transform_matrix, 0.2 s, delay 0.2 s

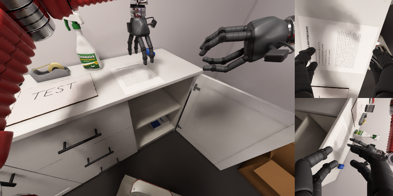R 547 -70 997, 16 86 -48, -13 50 86, 38, tips 18 -32 147, 18 22 147, -18 22 147, -18 -22 147. L 653 191 930, 0 0 -100, -63 -78 1, 125, tips 18 71 147, 18 -70 147, -18 -70 147, -18 70 147. Head 16 44. Camera 191 22 1118, 69 20 -70, 28 -96 0
right matrix: -0.978 -0.128 0.164 0.547 0.079 0.502 0.861 -0.070 -0.193 0.856 -0.481 0.997; gripper: 0.038; thumb: 0.018 -0.032 0.147; index: 0.018 0.022 0.147; middle: -0.018 0.022 0.147; ring: -0.018 -0.022 0.147
left matrix: 0.778 -0.628 -0.005 0.653 -0.628 -0.778 -0.003 0.191 -0.002 0.005 -1.000 0.930; gripper: 0.125; thumb: 0.018 0.071 0.147; index: 0.018 -0.070 0.147; middle: -0.018 -0.070 0.147; ring: -0.018 0.070 0.147
head: 0.279 0.769

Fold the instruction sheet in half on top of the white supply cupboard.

right matrix: -0.940 0.060 0.336 0.539 0.331 0.398 0.855 -0.025 -0.082 0.915 -0.394 0.973; gripper: 0.008; thumb: 0.018 -0.014 0.142; index: 0.018 0.001 0.139; middle: -0.018 0.001 0.139; ring: -0.018 -0.001 0.139
left matrix: 0.714 -0.700 -0.002 0.675 -0.700 -0.714 -0.002 0.200 0.000 0.002 -1.000 0.913; thumb: 0.018 0.070 0.147; ring: -0.018 0.071 0.147
